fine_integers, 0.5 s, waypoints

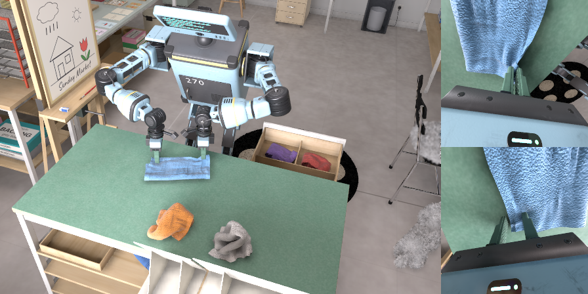R 505 -91 815, 7 2 -100, 94 32 8, 31. L 454 109 845, 1 1 -100, -96 -27 -1, 6. Base. Camera 1787 541 2019, -75 -20 -63, -29 96 4
50464,-9144,81456,18049,25121,960,3089,45426,10924,84526,-24931,18893,-102,575,0,0,0

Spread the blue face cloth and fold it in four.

51138,-8921,81094,18078,25166,818,1029,45465,10924,84521,-24932,18892,-98,727,-6,0,0
